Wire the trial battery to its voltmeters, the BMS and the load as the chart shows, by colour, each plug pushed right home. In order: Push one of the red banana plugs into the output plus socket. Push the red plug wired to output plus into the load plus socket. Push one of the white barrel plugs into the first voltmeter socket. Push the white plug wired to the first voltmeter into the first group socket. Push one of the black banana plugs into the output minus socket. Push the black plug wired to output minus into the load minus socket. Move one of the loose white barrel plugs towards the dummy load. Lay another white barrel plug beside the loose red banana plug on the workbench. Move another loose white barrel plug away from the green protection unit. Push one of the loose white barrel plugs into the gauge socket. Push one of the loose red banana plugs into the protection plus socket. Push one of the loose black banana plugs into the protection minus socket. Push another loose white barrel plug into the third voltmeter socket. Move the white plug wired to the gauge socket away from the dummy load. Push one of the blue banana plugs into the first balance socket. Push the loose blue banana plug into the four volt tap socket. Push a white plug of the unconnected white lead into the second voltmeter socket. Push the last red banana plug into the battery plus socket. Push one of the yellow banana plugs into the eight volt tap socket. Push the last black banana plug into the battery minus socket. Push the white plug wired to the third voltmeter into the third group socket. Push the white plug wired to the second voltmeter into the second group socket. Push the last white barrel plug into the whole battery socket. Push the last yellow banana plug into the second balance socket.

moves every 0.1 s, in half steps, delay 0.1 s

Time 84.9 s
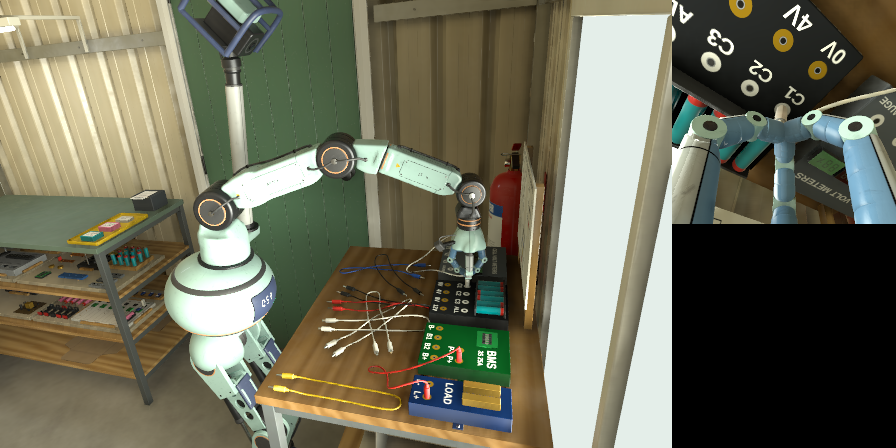C523 R576662521500600500518500598000t500494631i505503632m495504633e494573534

hold
R499526498i479488480
hold
hold
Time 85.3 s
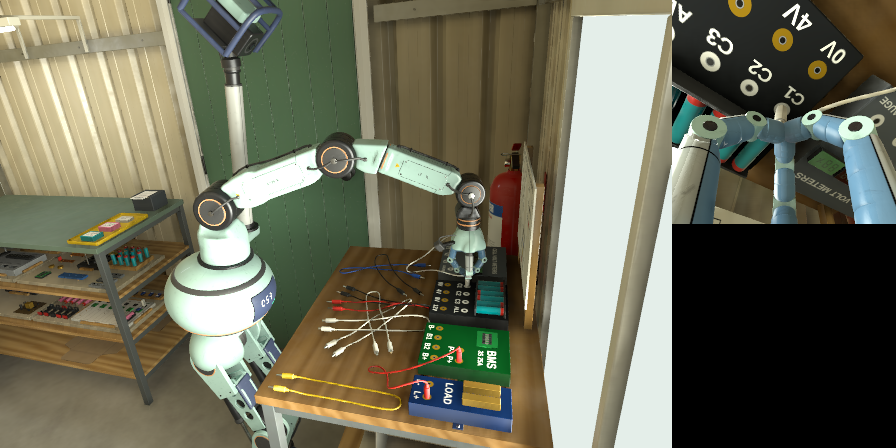C523 R576662521501600500518500598000t500494631i505503632m495504633e494573534

R499518498t500514489
R499510498t500508493i486492487m514491486
R499506498t500496499i500500496m500499495
R499500498t500487501i511506500m490505499
R499496498t500486503i513508502m488507501
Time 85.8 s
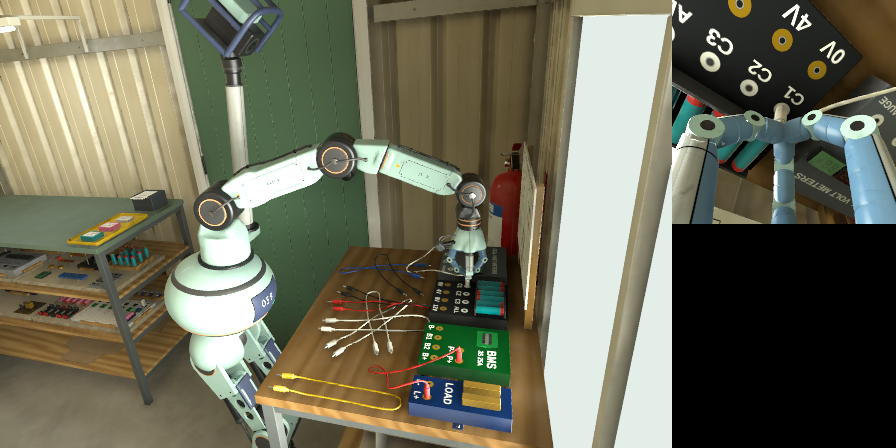C523 R575662521500600500518500598001t500491629i507504630m492504630e494573534

R499490498t500486504
R498478501501500498500t500494501i505503501
R493464504501502498500t500499500m499501500
R478446509499514498500t500502500
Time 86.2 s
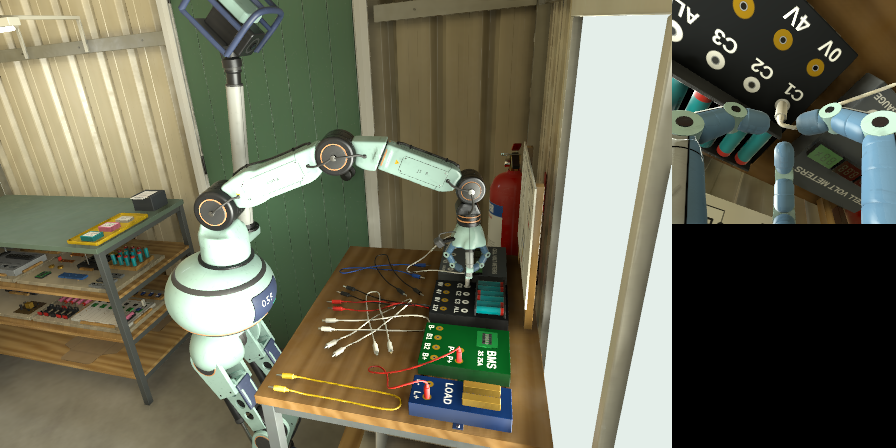C523 R575657521501600500518499598025t500478633i518510633m483510633e492569534

R464436513500530500500
R455448517500546500500
R453468518501558502500
R455480517501564502500
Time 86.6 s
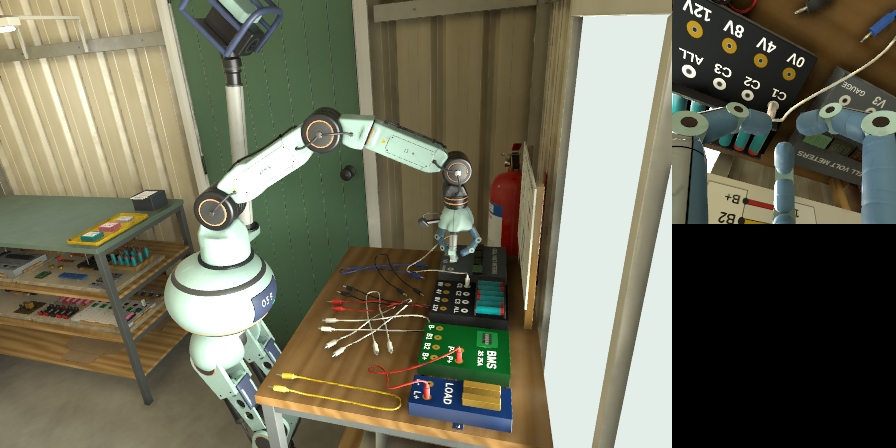C523 R566646524502600500549499587024t500480633i518510632m483510632e484553536

R456486515501566502500
R456492515501564502500
R456496515501564502500
R457500517501566502500
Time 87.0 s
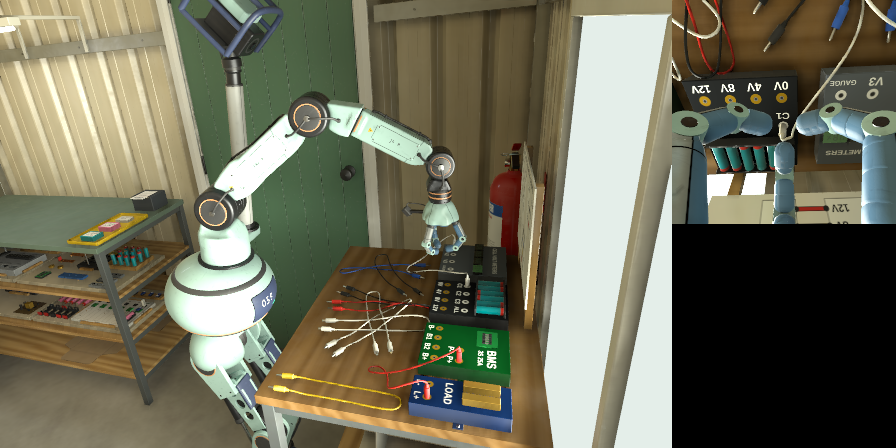C523 R556644528501600500585499553024t500480633i518510632m483510632e477544538

R459504516501566502500
R461506516501564502500
R463506515501564502500
R462510513501566502500
